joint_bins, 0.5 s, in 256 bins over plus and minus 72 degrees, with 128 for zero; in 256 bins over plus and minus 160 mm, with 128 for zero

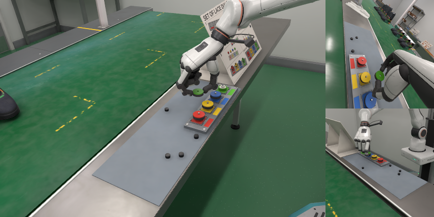R joints -1 19 94 26 61 -96, 665 139 51, 2 3 -100, 53 85 4, 19, tips 24 37 154, 24 94 156, 9 61 101, -14 58 90, -30 56 81. Torso joints 312. Camera 183 839 551, 57 -61 -55, -76 -65 -6

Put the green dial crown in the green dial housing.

146 116 145 134 114 138 32 128 128 128 128 128 128 128 128 128 128 128 128 128 128 128 128
